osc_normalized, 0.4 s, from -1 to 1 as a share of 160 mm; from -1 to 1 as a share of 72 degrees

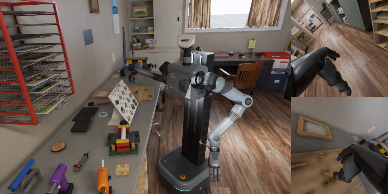R 96 -752 899, 1 0 -100, 9 -100 1, 38, tips 17 19 123, 26 74 125, 6 74 124, -13 40 67. L 240 435 634, 0 0 -100, -71 -70 0, 96, tips 17 13 122, 29 -106 123, 6 -107 125, -18 -107 121. Base. Camera 1055 927 1568, -51 -76 -41, -82 57 -4

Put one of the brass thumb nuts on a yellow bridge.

[-0.319, -0.022, -0.376, 0.004, 0.002, -0.045, 0.21, 0.000, 0.000, 0.000, 0.000, 0.000, 0.000, 0.000, 0.000, 0.000, 0.000, 0.000, 0.000, 0.000, 0.000, 0.000, 0.000, 0.000, 0.000, -1.00, 0.000, 0.000, 0.000, 0.000, 0.000, 0.000, 0.000, 0.000, 0.000, 0.000, 0.000, 0.000, 0.000, 0.000, 0.000]
